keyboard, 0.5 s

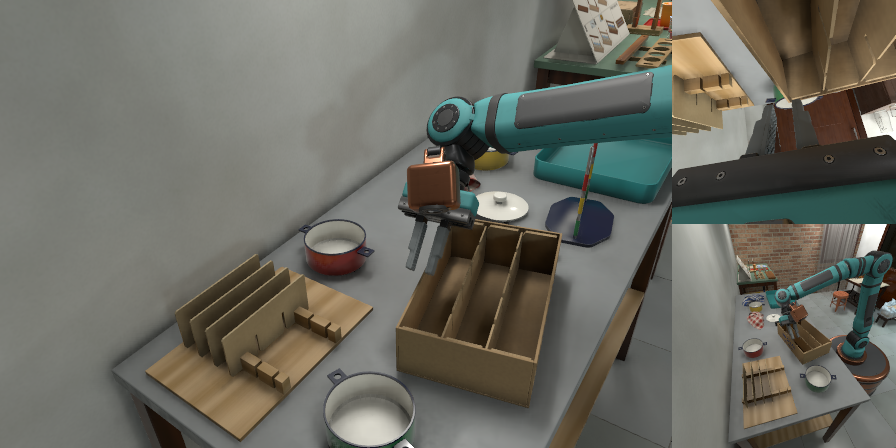R 93 517 672, -35 69 -64, 87 0 -48, 20. Camera 650, -4 54 84, 100 7 0

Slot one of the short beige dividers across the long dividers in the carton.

> a137 r1 s5 k2 e5 j1
